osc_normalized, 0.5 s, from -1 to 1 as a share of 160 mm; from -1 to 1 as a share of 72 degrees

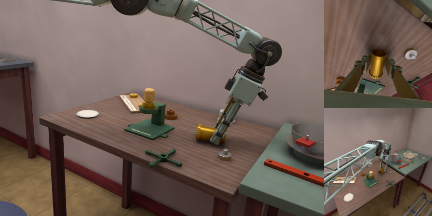R 492 -873 794, -9 33 -94, -96 -28 0, 52. Camera -471 -1132 1198, 84 44 -31, 48 -87 7

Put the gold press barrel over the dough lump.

[-0.003, 0.004, 0.231, -0.030, -0.010, 0.041, 0.52]
